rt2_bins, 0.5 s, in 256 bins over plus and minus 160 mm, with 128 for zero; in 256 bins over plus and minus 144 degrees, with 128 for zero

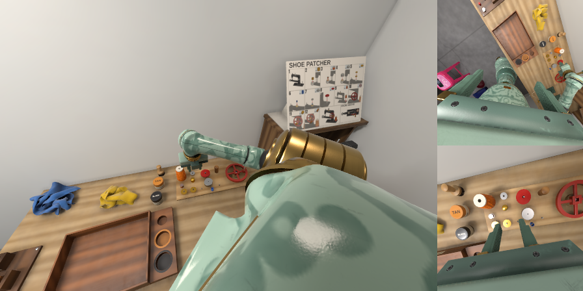R 397 -391 921, 19 -17 -97, -69 -72 -1, 37. L 410 38 1367, 0 0 -100, 0 -100 0, 110. Base. Head -60 42. Camera 87 -73 1448, 37 -64 -67, -87 -50 0

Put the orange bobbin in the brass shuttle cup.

0 182 161 72 128 128 137 169 128 128 128 128 128 128 0 128 128 128 128 128
